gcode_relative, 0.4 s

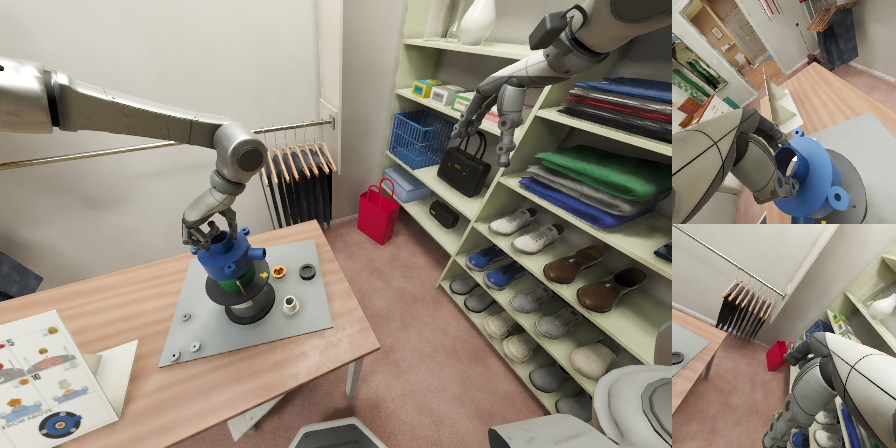R 499 -324 527, 0 0 -100, 100 0 0, 104, tips 9 -10 133, 25 112 135, 7 113 135, -11 113 131. L 542 216 308, 0 0 -100, 35 -93 0, 43, tips 14 -21 134, 26 -80 136, 7 -80 135, -11 -47 60. Base. Camera 138 -13 699, 73 -10 -68, -13 -99 0

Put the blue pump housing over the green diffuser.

T2 G91 G1 X0.3 Y0.7 Z-38.3 A0.0 B0.0 C-0.2 S28.4
T2 M100 (thumb) 0.0 0.9 1.0
